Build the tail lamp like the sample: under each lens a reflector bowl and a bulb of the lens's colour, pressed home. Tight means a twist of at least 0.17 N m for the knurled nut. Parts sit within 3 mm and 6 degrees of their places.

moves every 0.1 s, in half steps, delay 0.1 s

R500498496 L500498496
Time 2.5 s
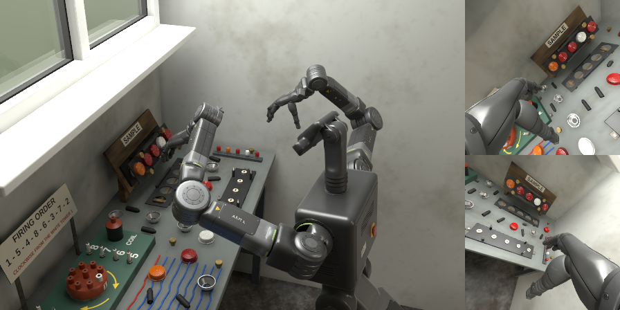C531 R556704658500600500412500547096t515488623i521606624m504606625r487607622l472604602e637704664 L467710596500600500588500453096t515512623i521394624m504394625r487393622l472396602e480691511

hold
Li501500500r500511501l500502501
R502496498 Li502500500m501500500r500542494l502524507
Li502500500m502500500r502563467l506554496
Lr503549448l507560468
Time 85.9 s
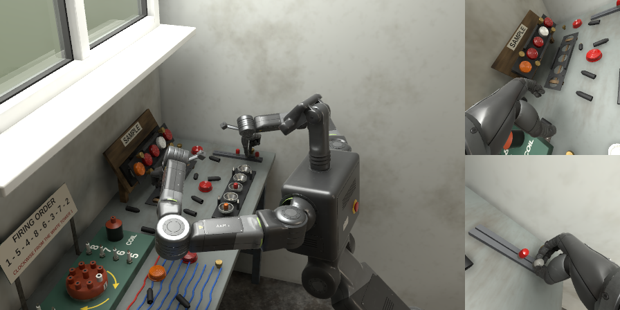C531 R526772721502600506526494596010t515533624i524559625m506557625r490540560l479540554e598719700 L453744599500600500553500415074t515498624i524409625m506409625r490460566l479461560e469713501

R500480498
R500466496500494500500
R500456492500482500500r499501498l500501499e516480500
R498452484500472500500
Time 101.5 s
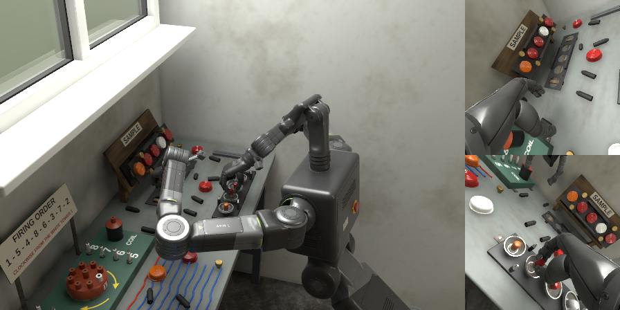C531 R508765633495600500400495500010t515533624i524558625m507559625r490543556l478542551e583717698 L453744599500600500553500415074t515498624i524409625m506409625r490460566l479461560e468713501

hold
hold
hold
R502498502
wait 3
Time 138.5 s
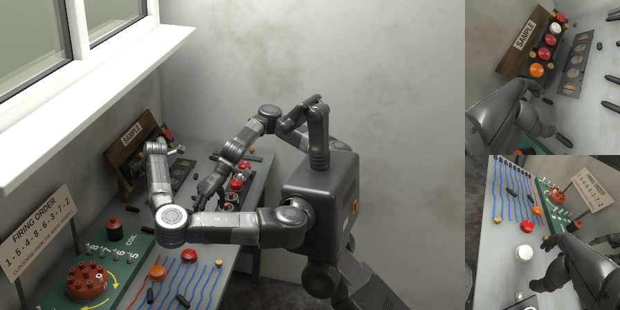C531 R490758589500600500423501437073t515502624i524591626m507591625r490540566l478539560e543710675 L435744608500600500553500415074t515498624i524409625m506409625r490460566l479461560e467712513

R489534466498488502500
R498526490
R504514502
hold
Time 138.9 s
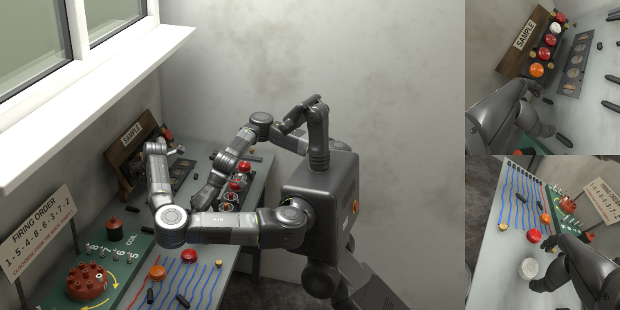C531 R486764580500600500429500429073t515503624i524591626m507591625r490540566l478539560e537714669 L435745608500600500553500415074t515498624i524409625m506409625r490460566l479461560e467713513

hold
R502498500
hold
hold
hold
R502498502 L504498502
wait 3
R504516502t500505500i500496500m500495501 L502496502
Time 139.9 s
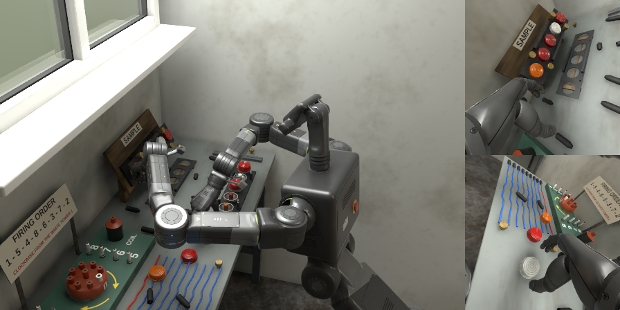C531 R486765580500600500429500430073t515503624i524591626m507591625r490540566l478539560e537715669 L435745608500600500553500415074t515498624i524409625m506409625r490460566l479461560e467713513

R504534500
R504548500t500505500i500496500m500495500
R502548500t500505500i500496500m500495500
R502538500i500496500m500495500
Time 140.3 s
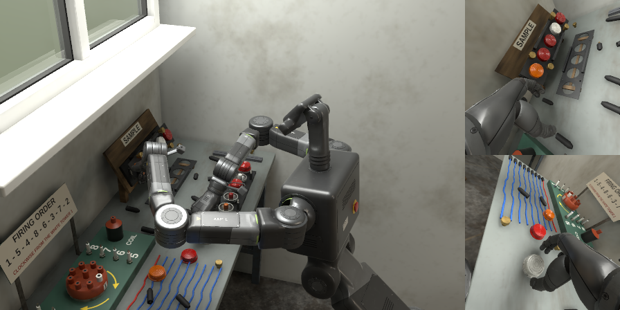C531 R487772580500600500429500430063t515508624i523586626m507585625r490540566l478539560e537718669 L435744608500600500553500415074t515498624i524409625m506409625r490460566l479461560e467712513

R502522500t500504500i500496500m500495500 L504498500
Rt500504500i500495500m500495500
Rt500504500i500495500m500495500
Rt500504500i500495500m500495500
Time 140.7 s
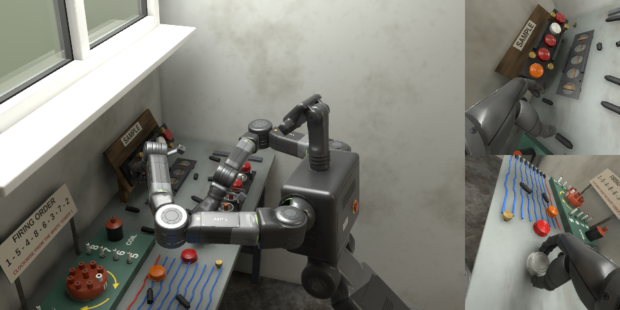C531 R487777580500600500429500430052t515513624i523581626m507579625r490540566l478539560e537722669 L435744608500600500553500415074t515498624i524409625m506409625r490460566l479461560e467713513

Rt500504500i500495500m500495500
Rt500499500i500495500m500499500
Rt500501500i500499500m500499500
Rt500507500i500498500m500497499r500500499l500500499
Rt501513498i500496499m500494498r500500497l501500497
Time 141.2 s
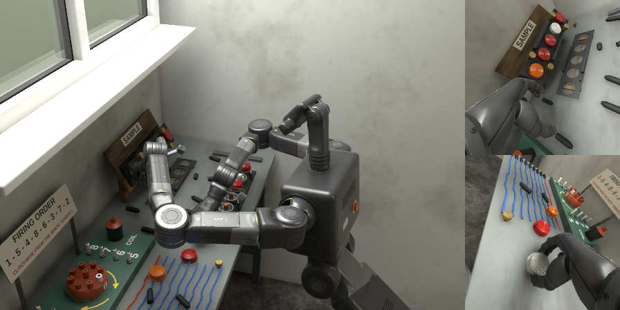C531 R487777580500600500429500430048t515513625i524576626m507576626r490540566l478539560e537722669 L435745608500600500553500415074t515498624i524409625m506409625r490460566l479461560e467713513

Rt501516498i499494499m500492498
Rr500500497l501501497
Rt501515498i499492499m499491498r500500497l501501497
R502492500r500500497
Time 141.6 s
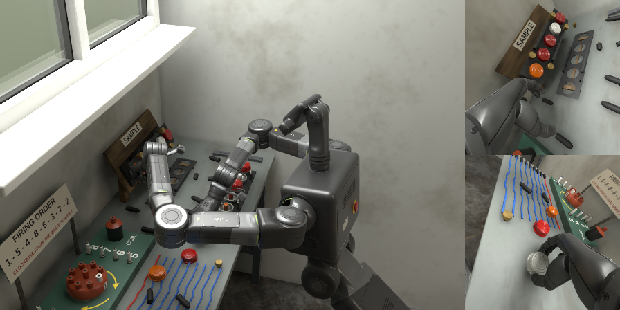C531 R487777580500600500429500430045t515515624i523576625m507575625r490540562l479539556e537722669 L435745608500600500553500415074t515498624i524409625m506409625r490460566l479461560e467713513

R504482500r500500497l500500498
R504460500
R502436500r500501497l500500498
R506422514500504500500
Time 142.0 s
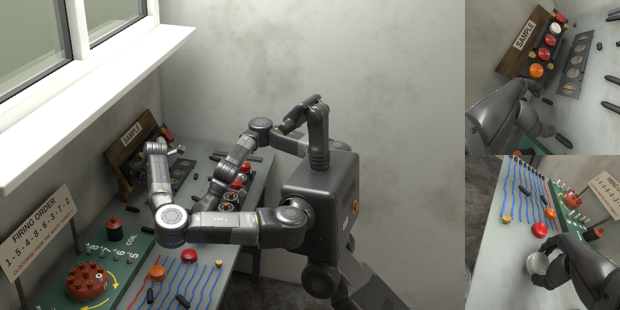C531 R487772580500600500429500430045t515515624i523575625m506575625r490540559l479540553e537720669 L435745608500600500553500415074t515498624i524409625m506409625r490460566l479461560e467713513

R517426539500514500500
R528444569500524500500t500516498r500501499l500501499
R533468591500532500500
R537486603500536500500
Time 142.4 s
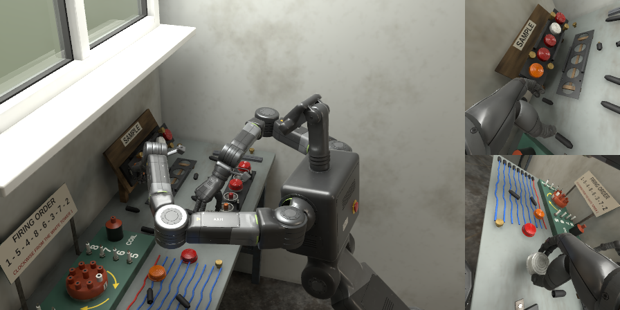C531 R490759590499600500421499438045t515515624i523575625m506575625r490541557l479540552e542712675 L435745608500600500553500415074t515498624i524409625m506409625r490460566l479461560e467713513

R539496605500536498500r499501499l500501499e582492562
R541496605500534498500
R541498605502534500500
R541498605502536500500
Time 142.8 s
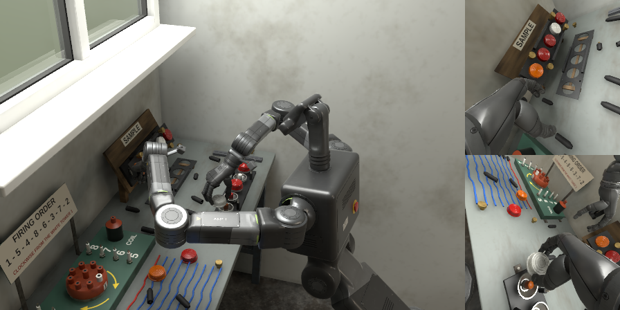C531 R497758611500600500408500460045t515515624i523575625m506575625r490542556l478542551e559710688 L435745608500600500553500415074t515498624i524409625m506409625r490460566l479461560e467713513

R539498605500536500500
R539498605500536498500
R539500603500534498500
R539498605502534500500e599500519
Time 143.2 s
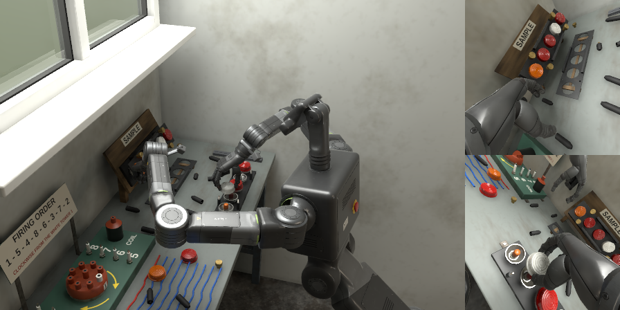C531 R505758633500600500401500484045t515515624i523575625m506575625r490542556l478542551e579711696 L436744608500600500553500415074t515498624i524409625m506409625r490460566l479461560e467713513

R539498605502536500500
R539498603502536500500
R539500603500536498500
R535504595500532498500
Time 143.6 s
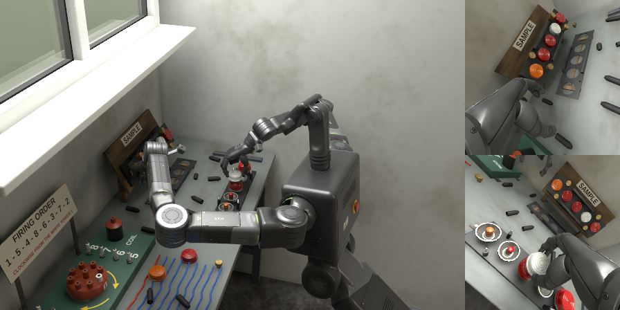C531 R513758654500600500400500509045t515515624i523575625m506575625r490542556l478542551e599712699 L436744608500600500553500415074t515498624i524409625m506409625r490460566l479461560e467713513

R528512579500526500500
R519520551502518500500
R509524522
R504520504
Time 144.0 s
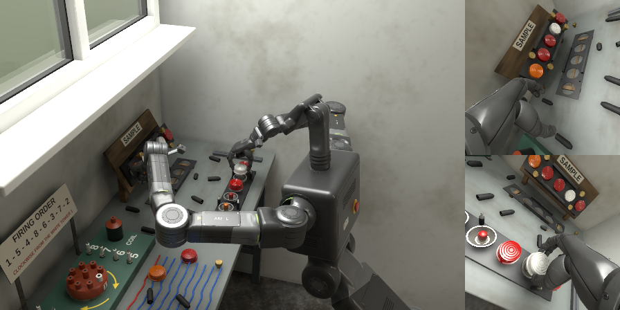C531 R518761669500600500403500526045t515515624i523575625m506575625r490542556l478542551e612715699 L436744609500600500553500415074t515498624i524409625m506409625r490460566l479461560e467713513

hold
R500500496
hold
hold
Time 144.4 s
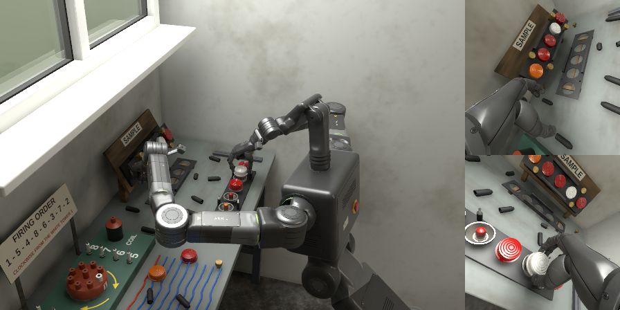C531 R518763669500600500403500526045t515515624i523575625m506575625r490542556l478542551e612716699 L436745609500600500553500415074t515498624i524409625m506409625r490460566l479461560e467713513

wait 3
R500496496
hold
hold
R500498498
hold
R500500498
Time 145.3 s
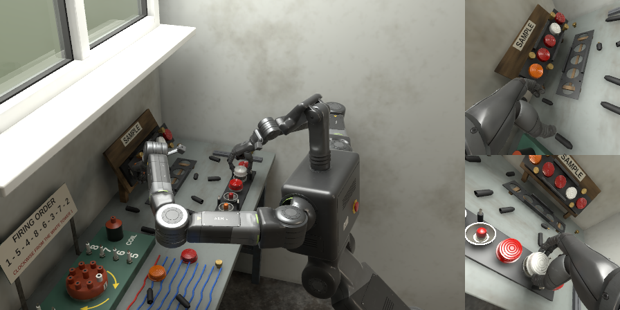C531 R517763669500600500403500526045t515515624i523575625m506575625r490542556l478542551e612716699 L436744609500600500553500415074t515498624i524409625m506409625r490460566l479461560e467713513

R500506498
R500514498
R500518498
R500516498
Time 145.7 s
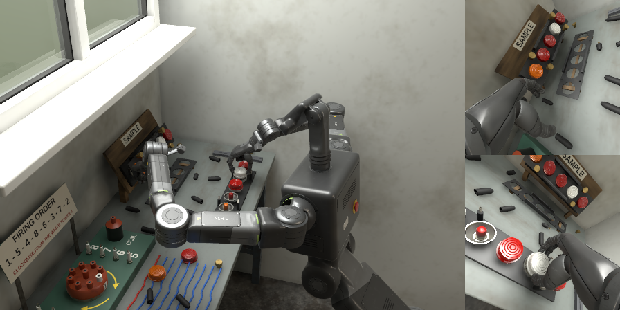C531 R517766669500600500403500526045t515515624i523575625m506575625r490542556l478542551e612716699 L436744608500600500553500415074t515498624i524409625m506409625r490460566l479461560e467713513

R502514500
R504516498t500516498m501492499r500501500
R506520498
R506526498
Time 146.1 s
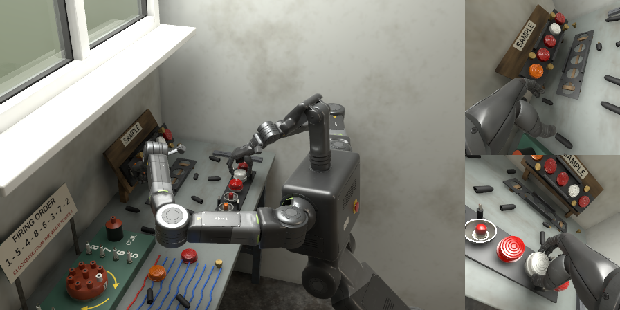C531 R517768669499600501403499526045t514515624i523575625m506575625r490542556l478542551e612717699 L436744608500600500553500415074t515498624i524409625m506409625r490460566l479461560e467712513

R504522500
R506524500t502516498m499492498
hold
hold
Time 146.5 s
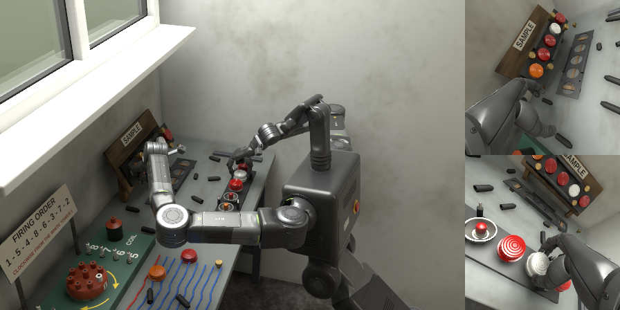C531 R517769669498600501403498525045t514514624i524574625m506574624r490543556l478542551e612718699 L436744608500600500553500415074t515498624i524409625m506409625r490460566l479461560e467713513

R506522500
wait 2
R506514500t501509499i500497499m500496500 L506500492500504500500t500499500i500501500
R506508500t500501500i500500501m500499500 L515506480500508500500
R506502500t500499500i500501500m500501500 L529514459500518500500
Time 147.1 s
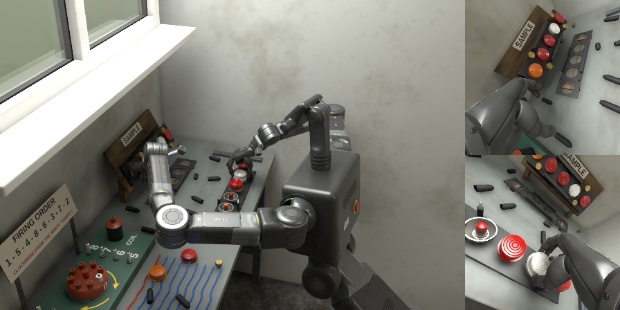C531 R517769669499600501403498525046t514514624i524575625m506574624r490543556l478542551e612718699 L436745607500600500551500414074t515498624i524409625m506409625r490460566l479461560e467713512

R506496498t500498500i500501500m500502500 L544518441500526500500
R506484498t500498500i500502500m500503501 L554522424500532500500
R504468498t500497500i500503500e502484500 L563528414500536500500
R498440498t500493500i500511500m500509501r500499502l500499503 L565530410500540500500
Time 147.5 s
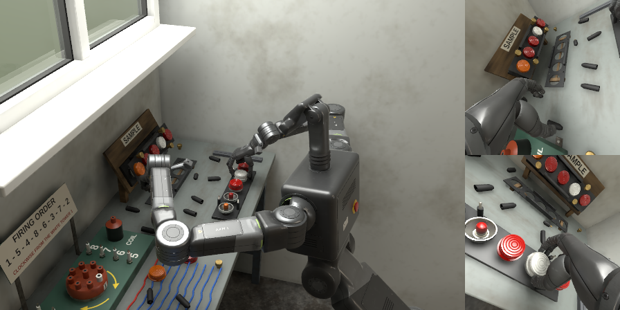C531 R518767669500600500403500526050t514511624i524577626m506577624r490543556l478542551e612717699 L445749595500600500535500406073t515497624i524409625m506409625r490460566l479461560e469717500

R490418496t501491500i500513500m500513501r500498506 L565532408500540498500
R470404493500498500500t501494500r500499505l501498506 L563534410500540498500
R448404492m500506500l500499504 L563534412500540498500e545508415
R424422488r500500502l500500503e414464501 L561536414500540498500
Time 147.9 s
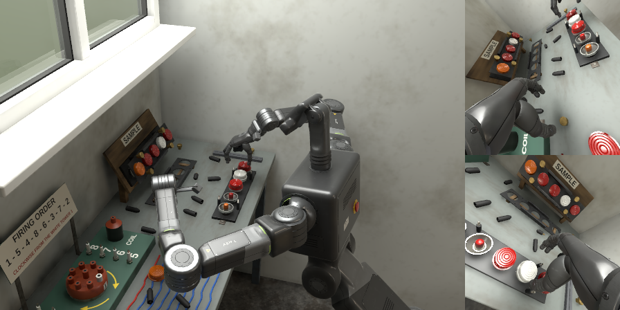C531 R514751668500600500403500525071t515503624i524590626m506589625r490541561l478540556e609712699 L458756577499600500507500400073t515497624i524409625m506409625r490460566l479461560e476721481

R404446485500498500500r500500502l500500502e400462495 L561536414500540498500
R392470483r500500502e390470487 L556538422500536498500
R386488483r500500502l501500501 L548538433498530500500
R384496483l501500501 L533532455498520500500
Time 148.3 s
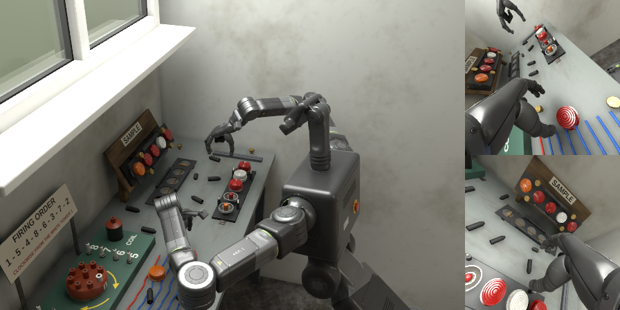C531 R494741665500600500403500524073t515503624i524590626m506591625r490541564l478539558e589705698 L470764561500600501482501402073t515497624i524409625m506409625r490460566l479461560e486722466

R386500485500498502500r500500501 L519522475500512498500
R394500487r500499501 L508512490500504498500
R408500489l500500501
R432498492r500499501
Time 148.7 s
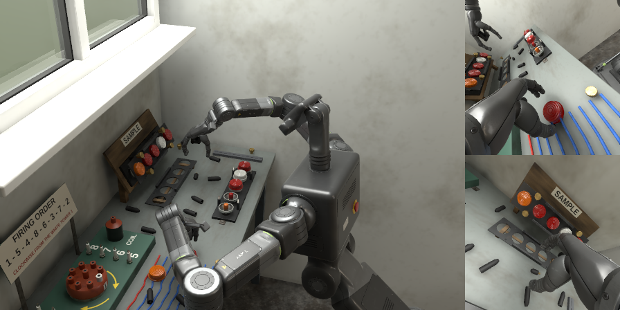C531 R471741662501600500403501523073t515503624i524590626m506591625r490541565l479539559e568704692 L473768556500600501474501403073t515497624i524409625m506409625r490460566l479461560e491722461

R458498495
R482498497
hold
hold
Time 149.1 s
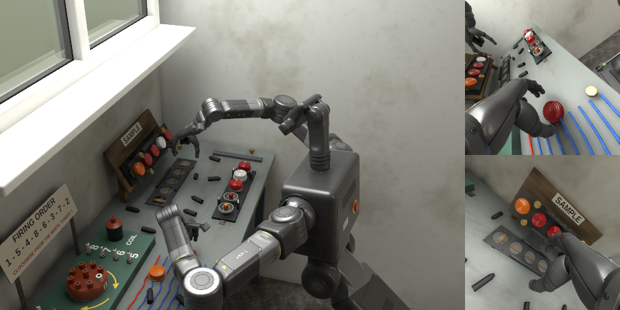C531 R463741661500600500403500523073t515503624i524590626m506591625r490540566l478539560e559704687 L473768556500600500474500403073t515497624i524409625m506409625r490460566l479461560e491722461

hold
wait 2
R506500504
hold
hold
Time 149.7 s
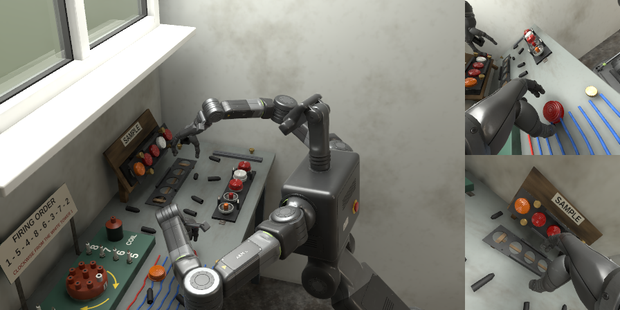C531 R463741661500600500403500523073t515503624i524590626m506591625r490540566l478539560e559704687 L473768556500600500475500403073t515497624i524409625m506409625r490460566l479461560e491722461

hold
L502512500t500497500i500502500m500503500
L502526500t500494500i500505500m500505500
L502536500m500505500
L502534500t500495500i500505500m500505500
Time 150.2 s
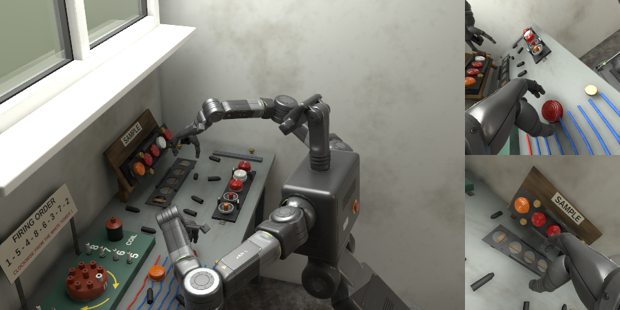C531 R464741661500600500403500523073t515503624i524590626m506591625r490540566l478539560e560704687 L473771556500600500474500403068t515495624i524412625m506412625r490460566l479461560e491722461

L502526500t500495500i500505500m500505500
L502514502t500495500i500505500m500505500
L502504502t500496500i500505500m500505500
Lt499496500i500505500m500505500
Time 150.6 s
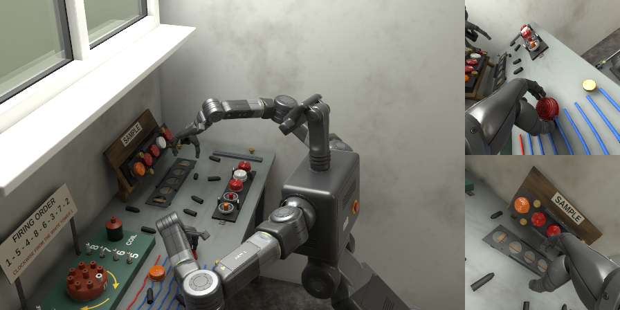C531 R464741661500600500403500523073t515503624i524590626m506591625r490540566l478539560e560704687 L473777556500600500474500403055t516488624i524418625m506418625r490460566l479461560e491724461

Lt499496500i500505500m500505500
Lt500496500i500505500m500505500
Lt500501500i500501500m500505500
Lt501495500i499502500m500501500l500500499
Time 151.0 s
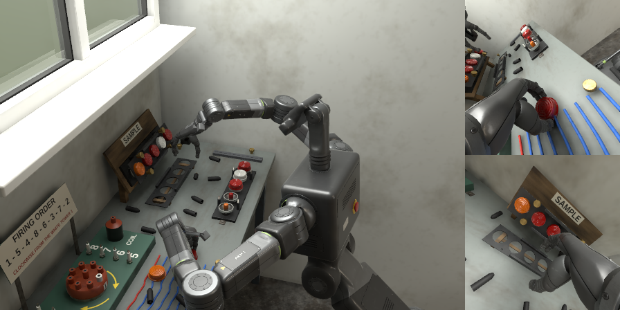C531 R464741661500600500403500523073t515503624i524590626m506591625r490540566l478539560e560704687 L473777556500600500475500403047t515486624i524423626m506424625r490460566l479461560e491724461

Lt501489499i499504499m500503499r500500497l500500498
Lt501483498i499507499m500504498l501500497
Lt501485498m500506498r500500497
Lt500485498i499509499m500508498r500500497l501500497
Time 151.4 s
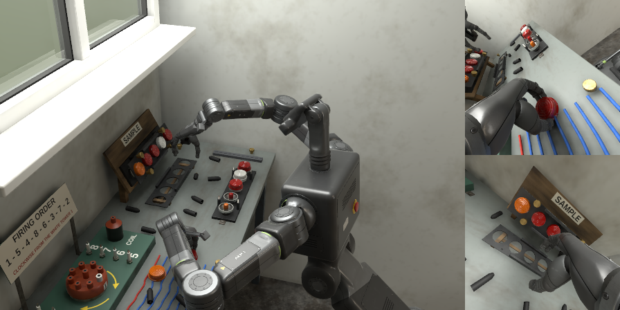C531 R464741661500600500403500523073t515503624i524590626m506591625r490540566l478539560e560704687 L473777556500600500475500403045t515484624i524424625m506424625r490460564l479461558e491724461

Lr500500497
L504492500r500500497l500500498
L504480500500498500500r500500497l500500498
L506456506500490500500
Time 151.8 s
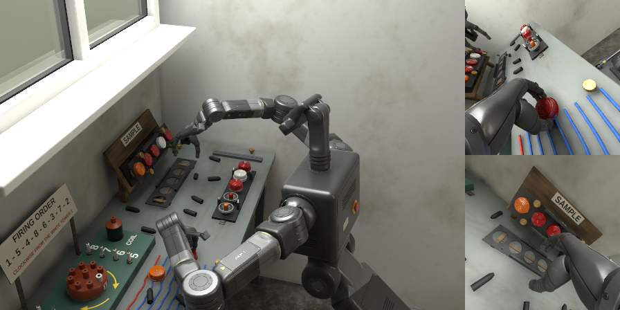C531 R464741661500600500403500523073t515503624i524590626m506591625r490540566l478539560e560704687 L473777556500600500475500403044t515484625i524424626m506425625r490460560l479461555e491724461

L510432516500476500500r500499498l500499498
L517424535500466502500
L528432559498462500500
L538450579500460500500r499499499l500499499
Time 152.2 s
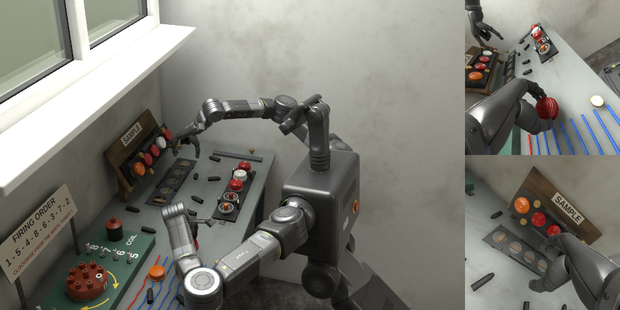C531 R464741661500600500403500523073t515503624i524590626m506591625r490540566l478539560e560704687 L475765559500600500489500401044t515484625i524424626m506425625r491460558l479460552e490722461

L543468591500458500500e440494574
L545482595500458500500
L547492595500458500500r500499499l500499499
L547496595502458500500
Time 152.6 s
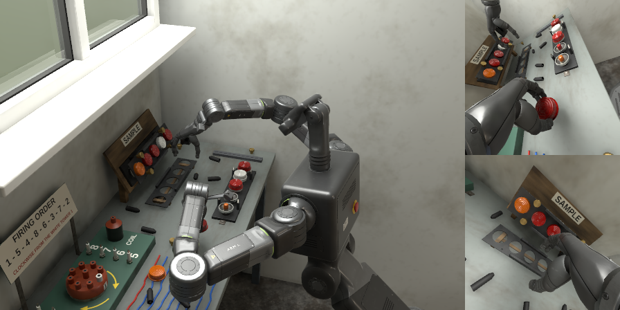C531 R464742661500600500403500523073t515503624i524590626m506591625r490540566l478539560e560704687 L482758576500600499517499401044t515484625i523424626m506425625r490459557l478459552e479721476

L547498595502458500500
L545498595500458500500i500508499r500498499
L545498595500458500500
L547498595500458500500e489488662
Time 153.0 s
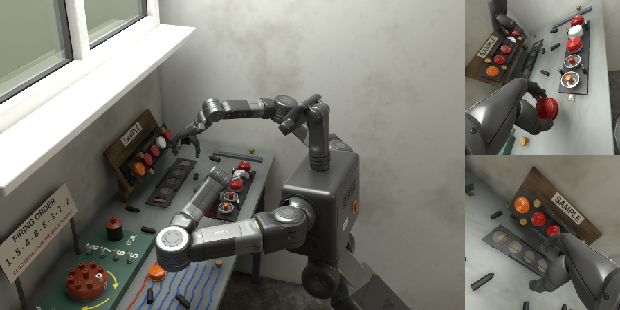C531 R464741661500600500403500523073t515503624i524590626m506591625r490540566l478539560e560704688 L491758596500600500544500410044t515484625i524424626m506425625r490458556l478458551e468721503

L547496595502458500500e505484658
L547498593502458500500e519486653
L547502591500458500500
L545504589500460500500e544484635
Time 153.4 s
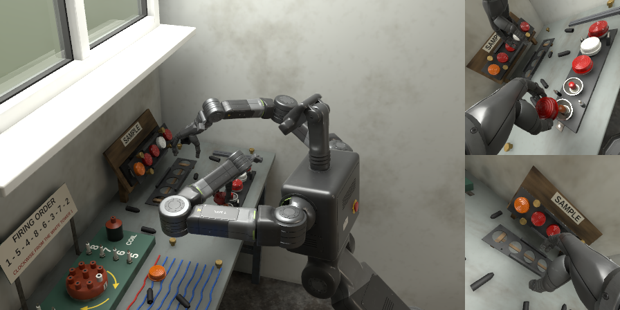C531 R464742661500600500403500523073t515503624i524590626m506591625r490540566l478539560e560704688 L500758616500600500569500427044t515484625i524424626m506425625r490457556l478458551e468719536

L541510585500462500500e550472620
L530518563502470500500e544482583
L517524531502484500500
L506520506502494500500
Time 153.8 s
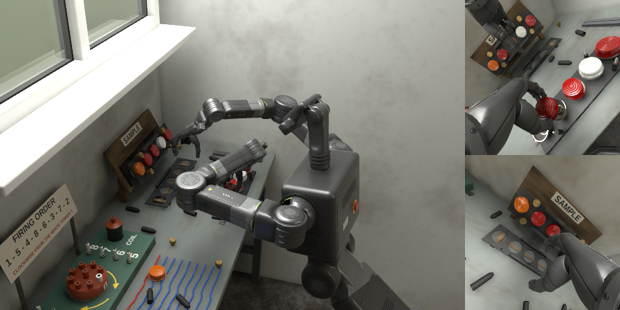C531 R464742662500600500403500523073t515503624i524590626m506591625r490540566l478539560e560704688 L508761633500600499585499448044t515484625i524424626m506425625r490457556l478458551e477715560

L500510496
hold
hold
Lt502485498
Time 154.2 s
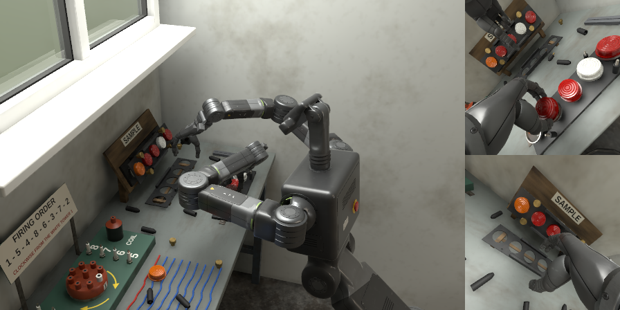C531 R464742661500600500403500523073t515503624i524590626m506591625r490540566l478539560e560704687 L508763634500600500587500450044t515484625i524424626m506425625r490457556l478458551e478716561

hold
hold
L500498496
L498498494
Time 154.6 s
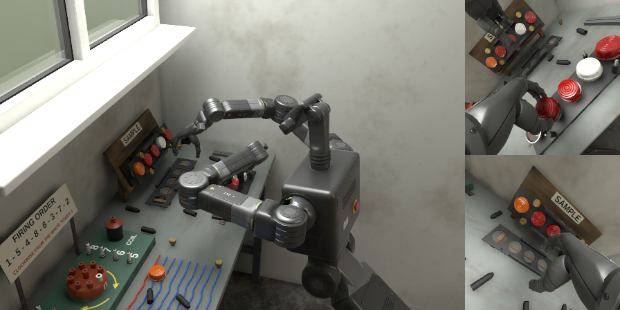C531 R464741662500600500403500523073t515503624i524590626m506591625r490540566l478539560e560704687 L508763634500600500587500450044t515484625i524424626m506425625r490457556l478458551e478716561

hold
hold
hold
L500506498
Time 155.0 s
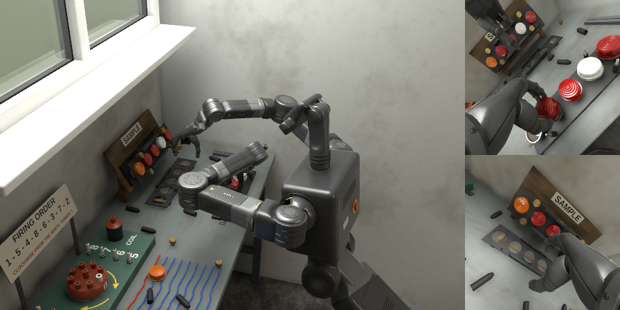C531 R464742662500600500403500523073t515503624i524590626m506591625r490540566l478539560e560704687 L508763634500600500587500450044t515484625i524424626m506425625r490457556l478458551e478716561

L500514498
L500518498
L500516498
L500514496
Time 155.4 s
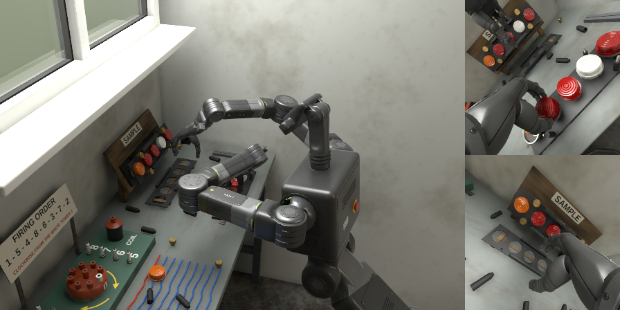C531 R464742662500600500403500523073t515503624i524590626m506591625r490540566l478539560e560704687 L508767634500600500587500450044t515484625i524424626m506425625r490457556l478458551e478718561

L500514496
L500518496
L500524496
L500524494t501484497m500506499
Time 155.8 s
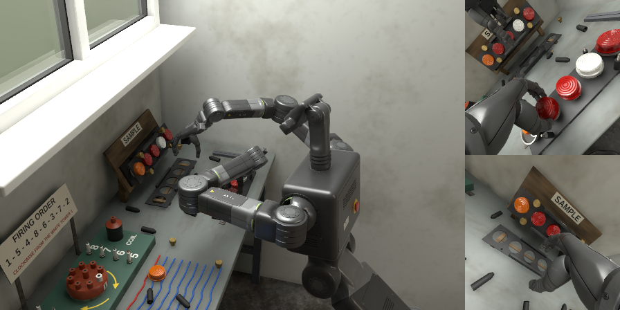C531 R464741661500600500403500523073t515503624i524590626m506591625r490540566l478539560e560704687 L508768634500600501587501450044t515484625i524425626m506425624r490457556l478458551e478719561

L500524494
L502522494
hold
L502520494
hold
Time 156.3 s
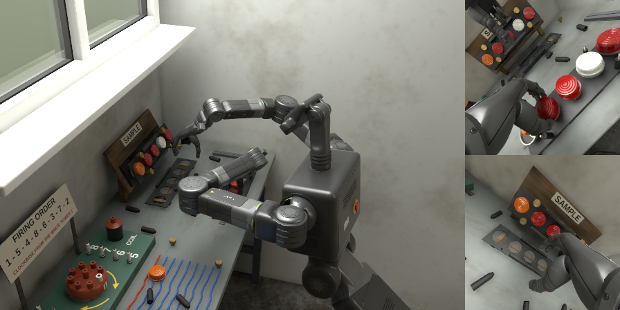C531 R464742661500600500403500523073t515503624i524590626m506591625r490540566l478539560e560704687 L508769634499600501587501450044t515485624i524425626m506425623r490457556l478458551e478720561

hold
L502512494t500492499i499504499m500503500
L502504494t500499500i500500501m500500501
L502498494t500501500i500499500m500499500
L502492494t500502500i500499500m500498500
L502482494t500502500i500498499m500498500
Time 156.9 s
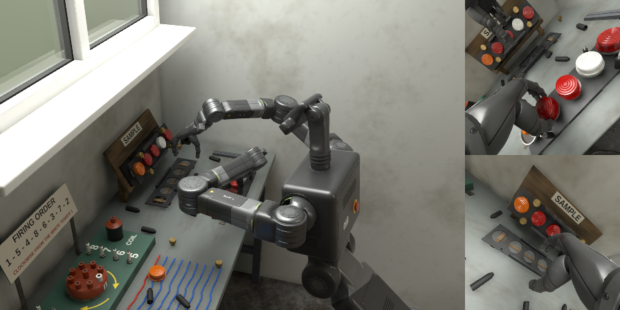C531 R464742662500600500403500523073t515503624i524590626m506591625r490540566l478539560e560704687 L508769634500600500587500450047t515486624i524424626m506425624r490457556l478458551e478720561

L500468496t500502500i500497500m500497500
L496450490500498500500t500507500i500490500m500491501r500502504l500501503e496458494
L489440478500494500500t500510500i500487500m500488501e492428484
L470452447500484500500t500508500i499490500m500490501r500502507l501502506e483418457
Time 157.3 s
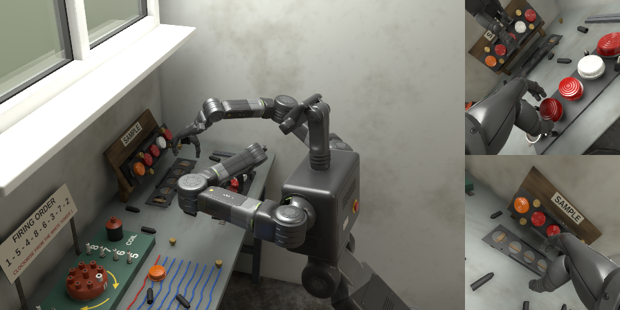C531 R464741662500600500403500523073t515503624i524590626m506591625r490540566l478539560e560704687 L507763633500600500587500450055t515489624i524419626m506420624r490457557l478459551e477716560

L452476417500476500500i499496500r500500504l500501504e474440431
L443492400500470500500r500500504l500500503e472450417
L441498396498468500500l500500502e474466415
L441498400498470500500r500500502e481468413
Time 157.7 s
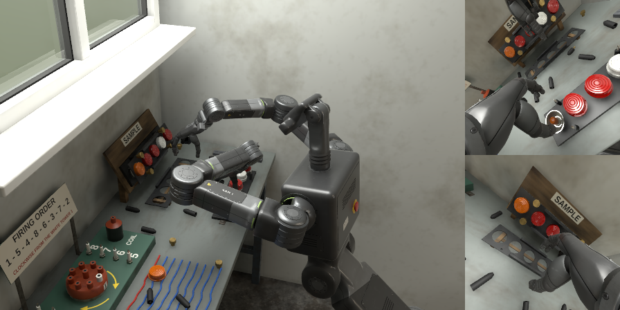C531 R464741662500600500403500523073t515503624i524590626m506591625r490540566l478539560e560704687 L499757619500600500593500464073t515497624i524409626m506410625r490459563l478460557e473702548

L441498400498470500500l501500501e485468408
L441498398500470500500r500501501l501500501e487478400
L441498398500470500500r500501501e491498402
L441498400500470500500e495510402
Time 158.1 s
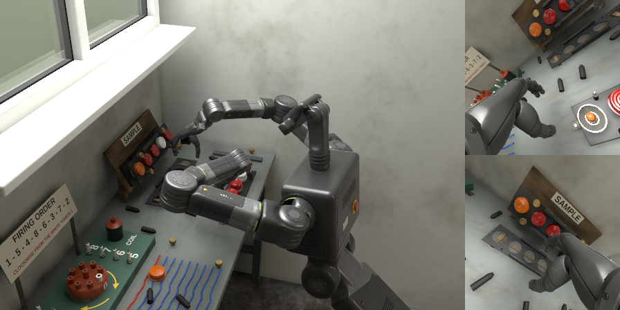C531 R464741662500600500403500523073t515503624i524590626m506591625r490540566l478539560e560704688 L487757598500600500599500485073t515498624i524409626m506410625r490459565l479460559e469696529

L441498400498470500500e501508400
L443500400498470500500e507510400
L443498402498470500500e513510400
L441498400500468502500
